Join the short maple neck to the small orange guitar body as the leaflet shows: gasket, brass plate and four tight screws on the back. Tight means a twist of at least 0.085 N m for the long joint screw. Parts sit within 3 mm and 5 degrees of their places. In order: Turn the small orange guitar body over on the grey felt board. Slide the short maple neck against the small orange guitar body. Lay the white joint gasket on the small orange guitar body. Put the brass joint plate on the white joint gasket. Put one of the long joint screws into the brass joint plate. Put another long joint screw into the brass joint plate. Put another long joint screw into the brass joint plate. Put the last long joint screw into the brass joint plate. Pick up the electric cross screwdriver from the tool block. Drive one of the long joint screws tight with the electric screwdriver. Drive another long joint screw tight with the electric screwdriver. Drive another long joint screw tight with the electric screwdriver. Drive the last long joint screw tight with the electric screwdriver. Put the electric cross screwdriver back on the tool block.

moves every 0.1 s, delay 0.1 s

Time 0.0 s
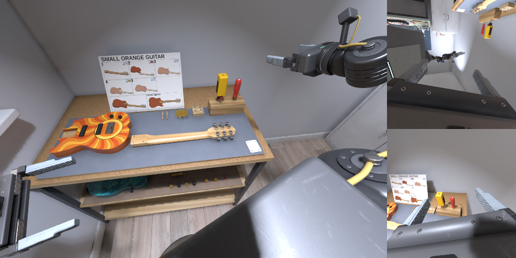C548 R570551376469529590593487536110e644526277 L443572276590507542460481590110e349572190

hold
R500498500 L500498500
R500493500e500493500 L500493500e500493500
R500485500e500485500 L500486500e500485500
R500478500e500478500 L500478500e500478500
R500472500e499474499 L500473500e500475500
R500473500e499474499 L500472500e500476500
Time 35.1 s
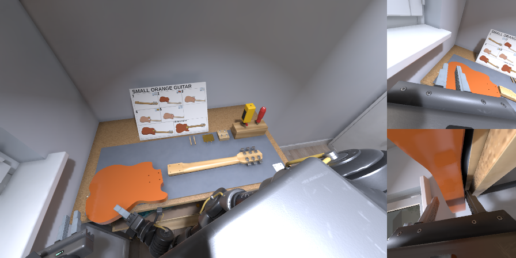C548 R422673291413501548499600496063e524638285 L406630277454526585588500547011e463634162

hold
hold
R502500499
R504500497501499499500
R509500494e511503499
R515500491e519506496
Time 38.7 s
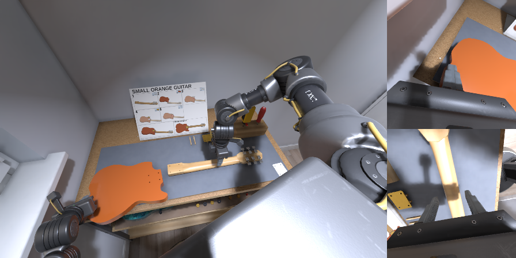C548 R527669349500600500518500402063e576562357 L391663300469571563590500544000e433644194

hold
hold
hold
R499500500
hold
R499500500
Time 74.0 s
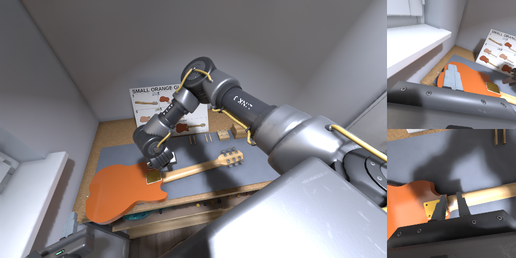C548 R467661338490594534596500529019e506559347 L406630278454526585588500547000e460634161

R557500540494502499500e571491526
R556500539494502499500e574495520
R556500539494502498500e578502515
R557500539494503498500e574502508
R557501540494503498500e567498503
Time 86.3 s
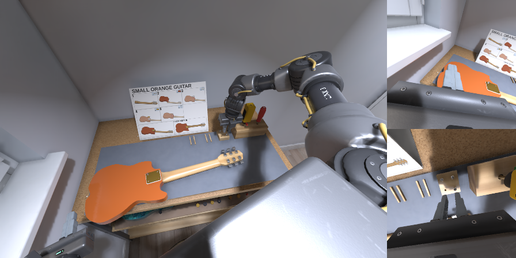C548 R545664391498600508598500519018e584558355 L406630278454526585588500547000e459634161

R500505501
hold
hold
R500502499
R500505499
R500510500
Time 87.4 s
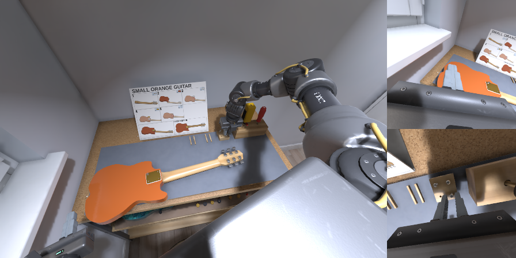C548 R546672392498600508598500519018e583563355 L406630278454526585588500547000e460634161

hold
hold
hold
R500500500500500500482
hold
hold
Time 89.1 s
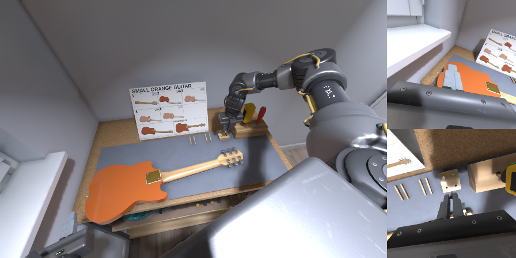C548 R542659388498600509598500519008e585555355 L406630278454526585588500547000e459634161

R446492457499498500500
R443496454499497500500
R441498454500497500500
R442500453500497500500
R441500453500497500500e441505506
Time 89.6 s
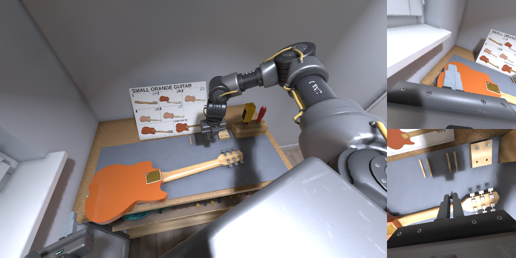C548 R514654366498600509597500523008e565554360 L406630278454526585588500547000e460634161

R442501453499497500500e436505502
R442500454499497500500e434504498
R442500454500497500500e432506493
R443500454500497500500e433505489
R445501456500497500500
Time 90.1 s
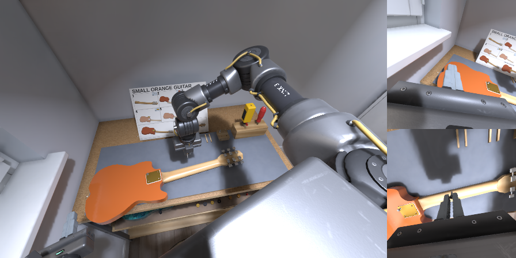C548 R488655345498600508596500527008e539556359 L406630278454526585588500547000e460634161

R451502461
R457504465500498501500
R465505472
R472506478
R480505485
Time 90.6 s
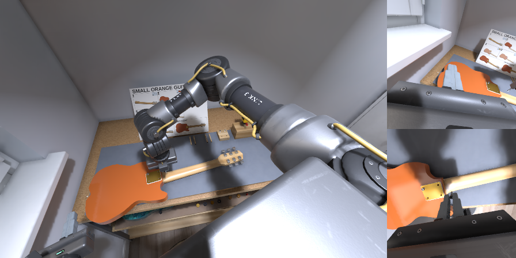C548 R464657326497600508595500531008e510561349 L406630278454526585588500547000e460634161

R487504489
R493502494
hold
hold
hold
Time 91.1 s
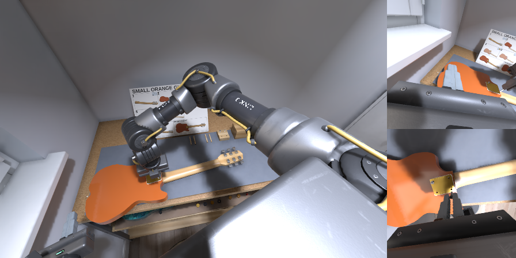C548 R459658322497600508595500531008e506562347 L406630278454526585588500547000e460634161

R500501500
R500502500
R499503501
R499504502
R499505502
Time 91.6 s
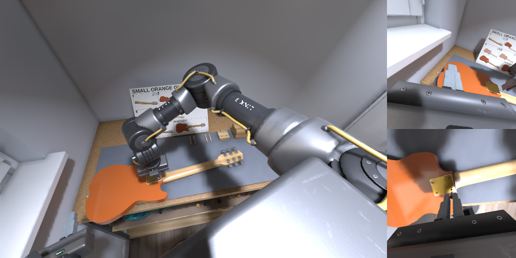C548 R459659322497600508595500531008e506563347 L406630278454526585588500547000e460634161

R500505502
R500505501
R500506500
R500506500
R500506500
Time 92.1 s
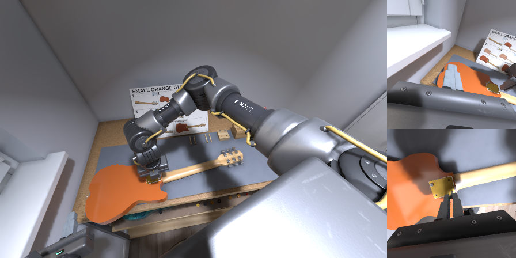C548 R459661322497600508595500531008e506564346 L406630278454526585588500547000e460634161

R500506500
R500506500
R500505500
R500505500
R500506500
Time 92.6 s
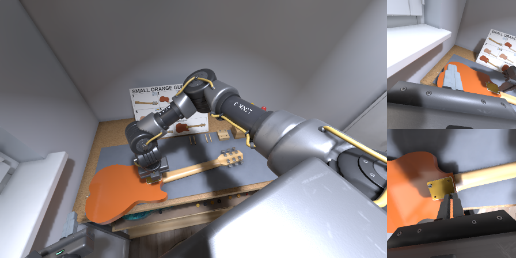C548 R459664322497600508595500531008e506567346 L406630278454526585588500547000e460634161

R500506500
R500506499
R500505499
hold
R499501500
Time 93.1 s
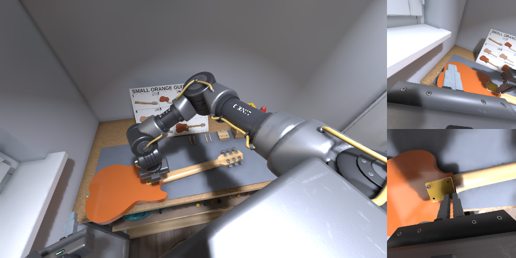C548 R459667322497600508595500531008e506569345 L406630278454526585588500547000e460634161

R499500500
hold
hold
hold
hold
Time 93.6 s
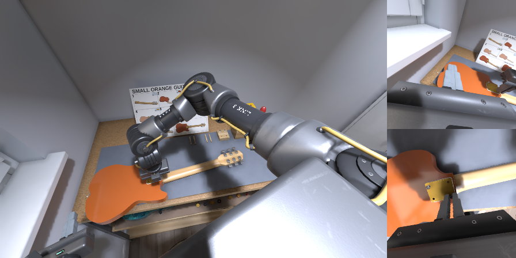C548 R459667322497600508595500531008e506569345 L406630278454526585588500547000e459634161

hold
R499500500500500500510
hold
hold
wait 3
R501498500
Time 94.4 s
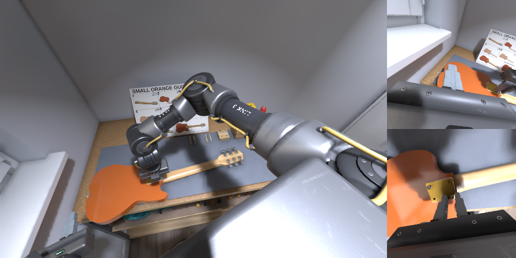C548 R459667322497600508595500531018e506569345 L406630278454526585588500547000e460634161

R501495500
R504492504
R511489510
R522489521500501500500
R534491532500502500500
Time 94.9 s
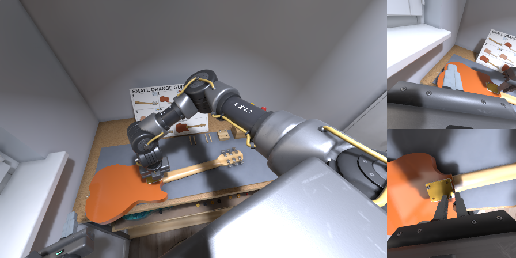C548 R461664324497600508595500531018e508567347 L406630278454526585588500547000e460634161

R544495542500502500500
R551497549500503500500
R554499552e563489519
R555499553500503500500
R556499553
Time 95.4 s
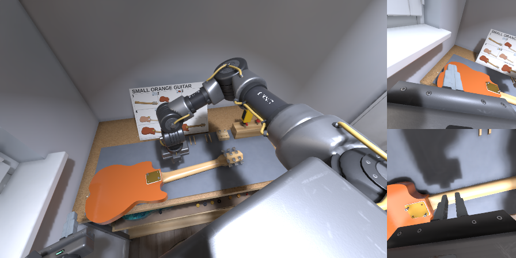C548 R481662344497600509596500527018e532562357 L406630278454526585588500547000e459634161

R555499551500503500500
R554499551500503500500
R554499552500503500500e548491499
R555499553500502500500e543490497
R555498553500502500500
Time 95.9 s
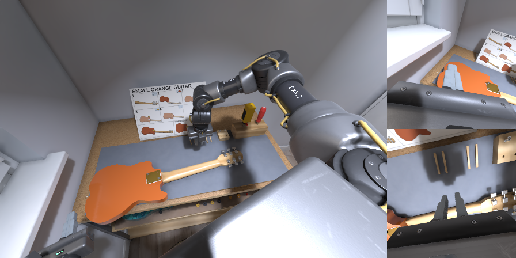C548 R508661370498600508597500523018e560558360 L406630278454526585588500547000e459634161

R553500551500503500500
R550502548
R542507540501502500500
R530510529
R518512517501501499500
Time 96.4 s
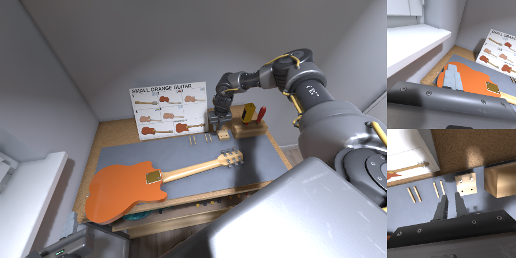C548 R534663396498600508598501519018e574558358 L406630278454526585588500547000e459634161

R508511508
R502508503
R500504501500500500500
hold
hold
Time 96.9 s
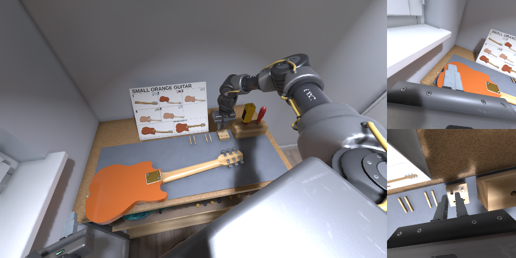C548 R537667399499600509598500519018e573561358 L406630278454526585588500547000e460634161

R500500499
hold
R500502500
R500505500
R500509500
R500512500
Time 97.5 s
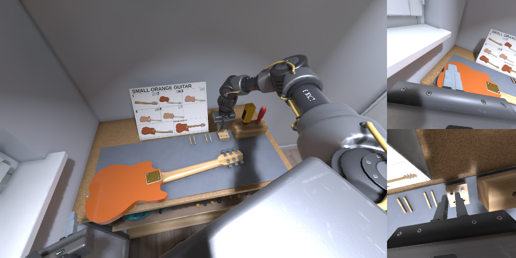C548 R537668399498600509598500519018e573561358 L406630278454526585588500547000e460634161

R500512500
R499510499
R499507500
R500504500
hold
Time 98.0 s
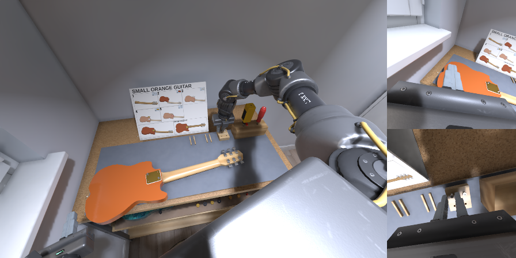C548 R537673399498600509598500519018e571565357 L406630278454526585588500547000e460634161

hold
hold
R500500500500501500482
hold
R500500500500500500500
hold
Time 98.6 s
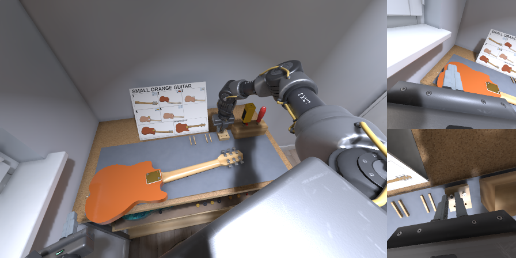C548 R537673399499600509598500518009e571565357 L406630278454526585588500547000e460634161

hold
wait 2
R500498500
R500495500
R500489500
R499482499
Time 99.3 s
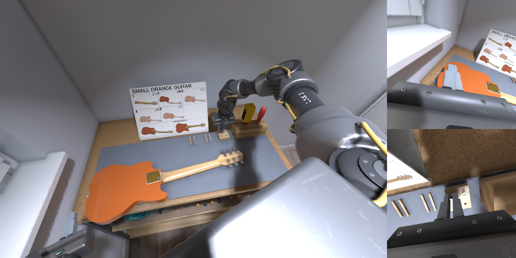C548 R537672399498600509598500519008e571565357 L406630278454526585588500547000e460634161

R498475498
R494470495e506478501
R486470488
R476473479500499500500
R463480469
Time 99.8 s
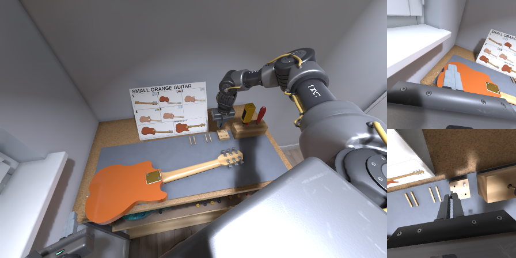C548 R534660396498600509598500519008e574556358 L406630278454526585588500547000e459634161

R454487462499498500500
R447493456499497500500
R446497455e463498506
R445499454500497500500
R446500454500497500500
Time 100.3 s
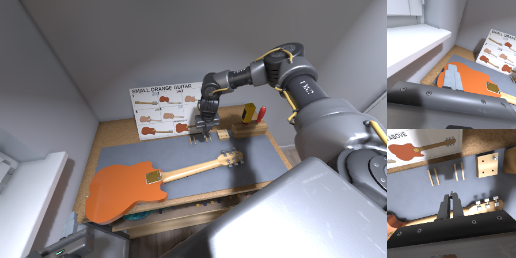C548 R508655374498600509597500523008e561553360 L406630278454526585588500547000e460634161

R445500453500497500500
R445500453500497500500
R445500454500497500500
R445501453499496500500e440503491
R447501456e440504487
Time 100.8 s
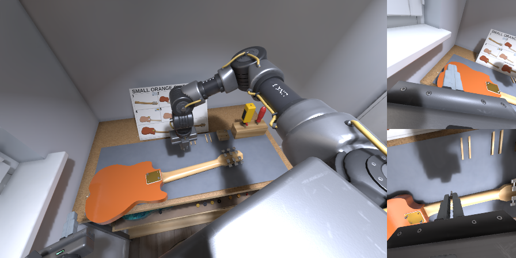C548 R484655353498600509596500527008e541556359 L406630278454526585588500547000e460634161

R450501459500497500500
R456503462
R462504467
R471505475
R478505481
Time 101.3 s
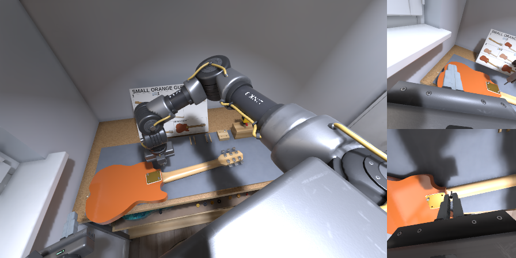C548 R461657333498600508595500530008e512560350 L406631278454526585588500547000e460634161

R485504488
R491503492
R496502496
hold
hold
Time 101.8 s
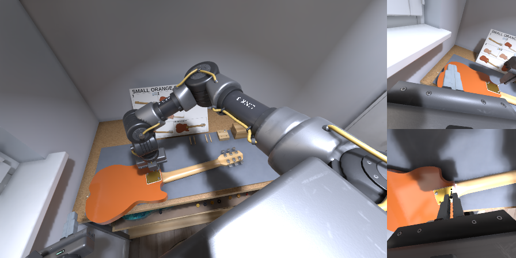C548 R457658329497600508595500530008e507562347 L406631278454526585588500547000e460634161

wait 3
R500501501
R500502501
R500504501
R500505501
R500506501
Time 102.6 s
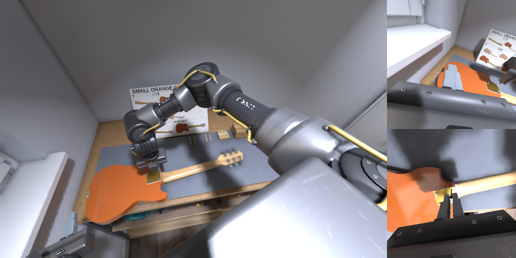C548 R457659330497600508595500530008e507562347 L406631278454526585588500547000e460634161

R499505501
R499505501
R500505500
R500506500
R500506500
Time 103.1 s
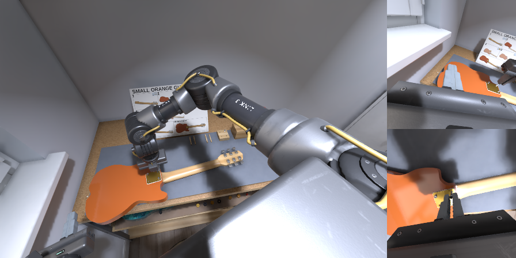C548 R456662330497600509595500530008e507564347 L406631278454526585588500547000e460634161

R500500500
hold
hold
hold
hold
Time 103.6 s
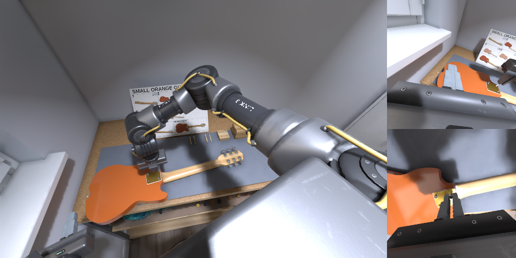C548 R456662330497600508595500530008e507564347 L406631278454526585588500547000e460634161

hold
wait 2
R501500500
hold
hold
R501502499
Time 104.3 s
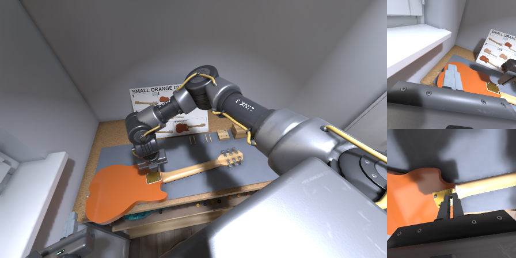C548 R457662330497600508595500530008e507564347 L406631278454526585588500547000e460634161

R501503499
R500505500
R500505500
R500506500
R500505500
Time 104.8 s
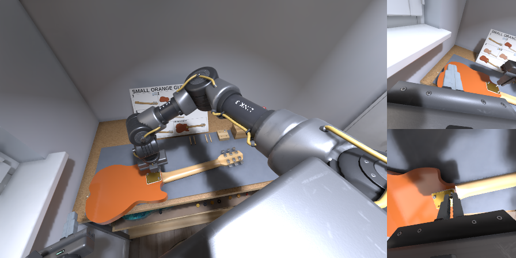C548 R457663330497600508595500530008e507566347 L406631278454526585588500547000e460634161

R500505500
R500505500
R500506500
R500505500
R500504500
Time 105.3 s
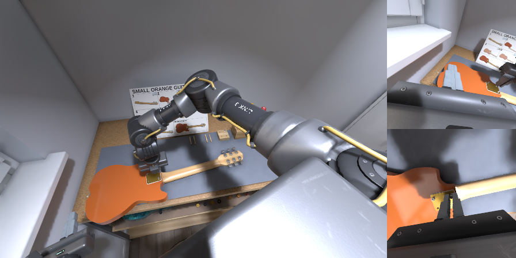C548 R457666330497600508595500530008e507568346 L406631278454526585588500547000e460634161

R500503500
hold
hold
R500500500
hold
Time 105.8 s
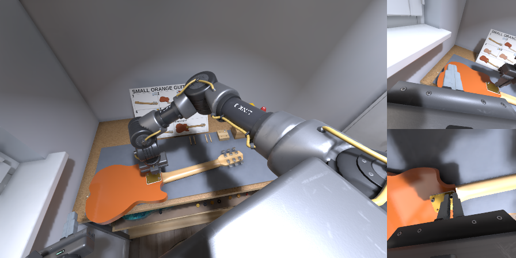C548 R457667330497600508595500530008e507568346 L406631278454526585588500547000e460634161

hold
hold
hold
R500500500
hold
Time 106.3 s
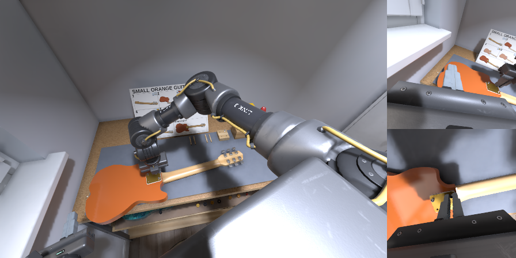C548 R457667330497600508595500530008e507568346 L406631278454526585588500547000e459634161

hold
hold
hold
R500500500500500500511
hold
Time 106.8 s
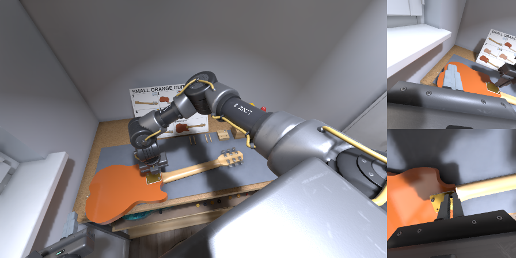C548 R457667330497600508595500530008e507568346 L406631278454526585588500547000e459634161

hold
hold
R500499500
R500496500
R504493502
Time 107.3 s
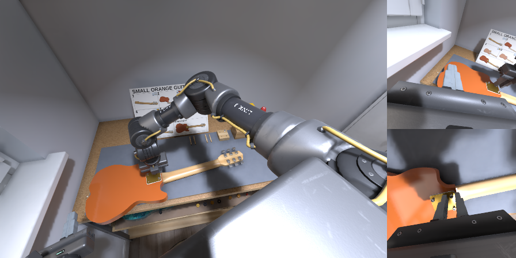C548 R457667330497600509595500530019e507568346 L406631278454526585588500547000e460634161

R509490507
R520489515500501500500
R531490524
R542493533500502500500
R550497539500502500500
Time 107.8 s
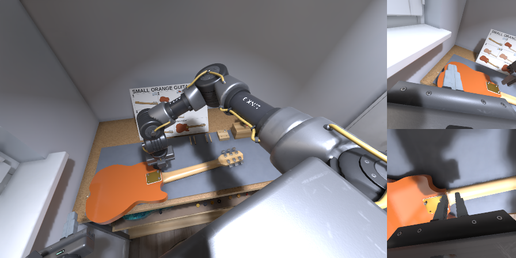C548 R468662339497600509596500529019e519564353 L406631278454526585588500547000e460634161

R555499542500502500500
R557500543500502500500e560491515
R556499543499502500500e556491510
R555499543500503500500e555492506
R555499543500503500500e554492503
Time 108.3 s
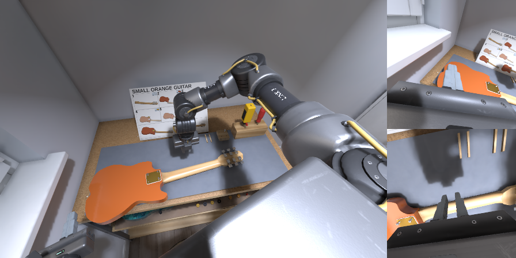C548 R494662360497600509597500525019e548560360 L406631278454526585588500547000e459634161

R557500543
R557499544500502500500
R556499544500502500500
R555499543500503500500
R555499543
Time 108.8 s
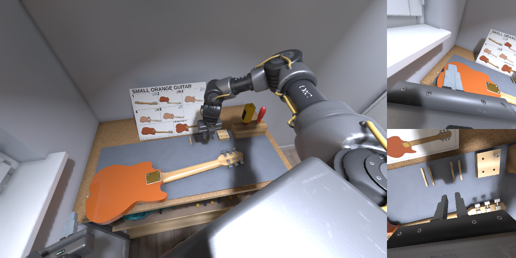C548 R519662380498600509597500522019e567558359 L406631278454526585588500547000e459634161

R553501541500502500500e526496494
R549504538500502499500
R539507531501502500500
R528510522
R517512513501501500500
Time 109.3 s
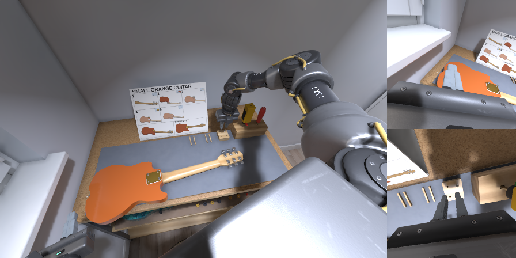C548 R542663398498600509598500519019e578558357 L406631278454526585588500547000e459634161

R507511506
R501507502
hold
hold
hold
R500503500
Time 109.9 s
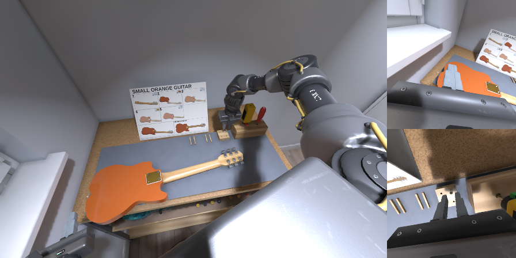C548 R545667400498600509598500518019e578561356 L406631278454526585588500547000e460634161

R500506500
R499510500
R499511500
R500512499
R501510499
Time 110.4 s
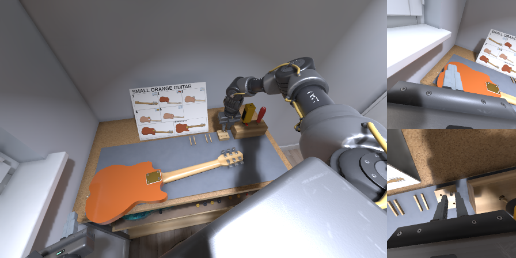C548 R545671400498600509598500518019e577563356 L406631278454526585588500547000e459634161

R500507500
R499504500
R500502500
hold
R500500500
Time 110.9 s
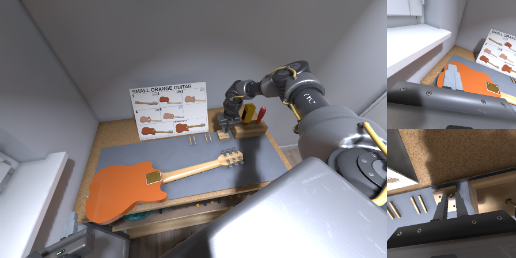C548 R545674400498600509598500518019e576565356 L406631278454526585588500547000e459634161

hold
hold
R500500500499500500482
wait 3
R500498500
R500496500
